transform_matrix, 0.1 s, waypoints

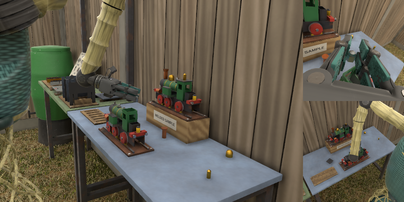R 591 -107 220, 45 -86 -25, -89 -46 -1, 19. Base. Camera -166 -903 484, 71 65 -26, 68 -73 2
matrix: 0.106 -0.888 0.447 0.591 -0.225 -0.459 -0.859 -0.107 0.969 -0.010 -0.248 0.220; gripper: 0.019
base: 0.000 0.000 0.000

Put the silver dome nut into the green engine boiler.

matrix: 0.102 -0.861 0.499 0.588 -0.189 -0.509 -0.840 -0.099 0.977 -0.009 -0.215 0.220; gripper: 0.011
